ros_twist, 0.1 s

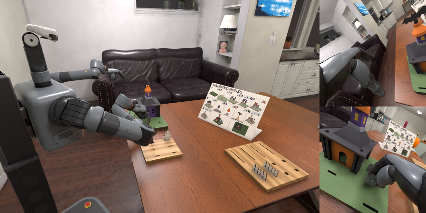R 582 -12 84, 22 16 -96, 88 -46 13, 0, tips 17 40 123, 24 55 124, 6 54 124, -14 43 56. L 628 289 272, 34 0 -94, -94 0 -34, 96, tips 17 13 122, 29 -106 123, 6 -107 125, -18 -107 121. Base. Camera -152 -847 673, 68 61 -42, 67 -74 1

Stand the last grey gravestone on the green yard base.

right_twist: {linear: {x: -0.001, y: 0.005, z: -0.021}, angular: {x: 0.00, y: 0.00, z: 0.00}}
right_gripper: {position: 0.000}
right_thumb: {thumb_x: 0.000, thumb_y: 0.000, thumb_z: 0.000}
right_index: {index_x: 0.000, index_y: 0.000, index_z: 0.000}
right_middle: {middle_x: 0.000, middle_y: 0.000, middle_z: 0.000}
right_ring: {ring_x: 0.000, ring_y: 0.000, ring_z: 0.000}
left_twist: {linear: {x: 0.000, y: 0.000, z: 0.000}, angular: {x: 0.00, y: 0.00, z: 0.00}}
left_gripper: {position: 0.096}
left_thumb: {thumb_x: 0.000, thumb_y: 0.000, thumb_z: 0.000}
left_index: {index_x: 0.000, index_y: 0.000, index_z: 0.000}
left_middle: {middle_x: 0.000, middle_y: 0.000, middle_z: 0.000}
left_ring: {ring_x: 0.000, ring_y: 0.000, ring_z: 0.000}
cmd_vel: {linear: {x: 0.000, y: 0.000}, angular: {z: 0.00}}
